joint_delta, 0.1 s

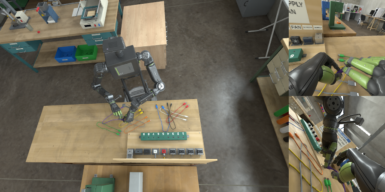R joints -10 31 -17 132 -8 -34 16, 454 -174 109, 73 -1 -69, 63 42 65, 24, tips 15 27 125, 24 66 126, 6 66 125, -10 40 66, -22 39 60. L joints 53 13 -69 90 42 -51 73, 484 -149 79, -20 -63 -75, -97 22 7, 0, tips 17 -35 125, 18 -56 125, 6 -45 62, -10 -43 56, -22 -42 51. Torso joints 465. Base. Camera 1019 145 1492, -46 -3 -89, 23 96 -15

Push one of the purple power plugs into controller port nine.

R516521496487534509508499t500500500i500500500m500500500r500500499l500500500 L500499500499500500500499t502486495i501513495m500500500r500501500l501501500 B500500500
